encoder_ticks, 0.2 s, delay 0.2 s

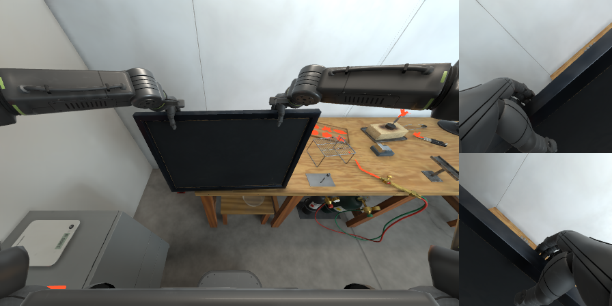R joints 119 42 -122 102 69 -52 68, 606 -171 1257, 9 1 -100, 99 4 9, 60, tips 12 3 105, 17 75 105, 3 76 105, -11 76 102, -22 74 92. L joints 120 45 -122 106 66 -56 72, 593 196 1254, 9 1 -100, -100 -4 -9, 60, tips 13 -3 104, 18 -75 105, 4 -76 105, -11 -76 103, -23 -76 91. Torso joints 924. Base. Head 0 49. Camera 134 0 1592, 66 0 -75, 0 -100 0
3403,2524,664,3209,2831,1459,2825,60,12,3,105,17,75,105,3,76,105,-11,76,102,-22,74,92,3411,2563,660,3249,2801,1411,2869,60,13,-3,104,18,-75,105,4,-76,105,-11,-76,103,-23,-76,91,924,0,0,2048,2049,2601

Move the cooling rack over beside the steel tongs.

3483,2544,673,3241,2908,1413,2786,60,12,3,105,17,75,105,3,76,105,-11,76,102,-23,77,91,3480,2586,687,3282,2873,1354,2828,60,12,-2,104,18,-75,105,4,-75,105,-10,-76,103,-23,-75,91,924,0,0,2048,2049,2601
